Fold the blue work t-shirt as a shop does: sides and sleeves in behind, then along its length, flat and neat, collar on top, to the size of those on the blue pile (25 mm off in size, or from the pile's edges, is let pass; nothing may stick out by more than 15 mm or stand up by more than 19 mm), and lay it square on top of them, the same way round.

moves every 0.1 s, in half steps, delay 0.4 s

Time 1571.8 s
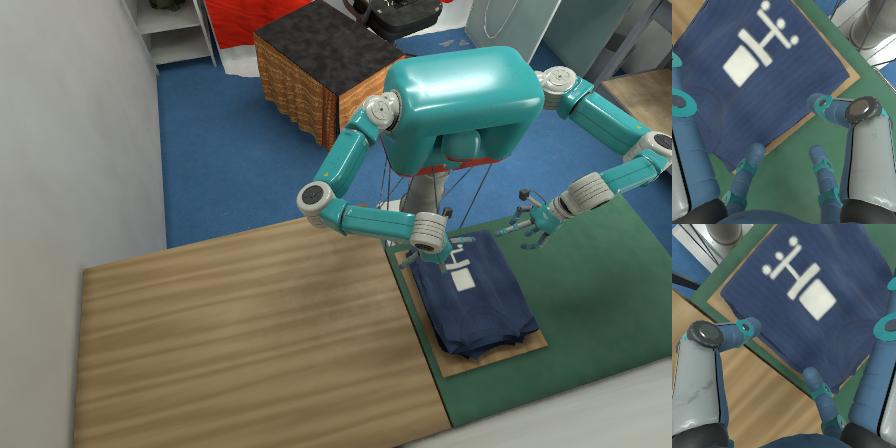C560 R567725357534592519527510404055t500466623i596500609m500534623r404500609e490701380 L625725371461592499474490596055t500535623i596500609m500466623r457500629e706689410

Rr519500509 Lr514500495
Rr520500508 Lr511500496
Rr520500506
Rr521500504
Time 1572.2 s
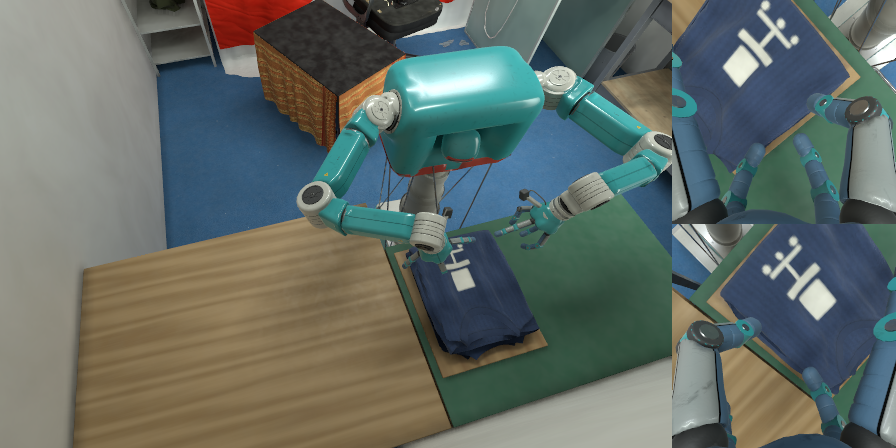C560 R567725357534592519527510404055t500466623i596500609m500534623r417500618e490701380 L625725371461592499474490596055t500535623i596500609m500466623r483500625e706689410

Rr521500503
Rr521500501
Rr521500499
Rr521500498
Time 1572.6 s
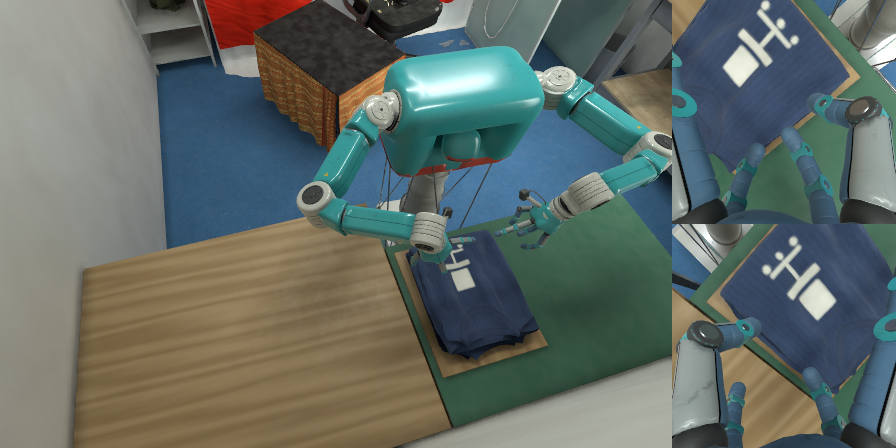C560 R567725357534592519527510404055t500466623i596500609m500534623r437500627e490701380 L625725371461592499474490596055t500535623i596500609m500466623r495500621e706689410

Rr519500497
R500498502r517500497 L500498502
R502500500r516500496 L500500500
R504506497r515500496 L502506500
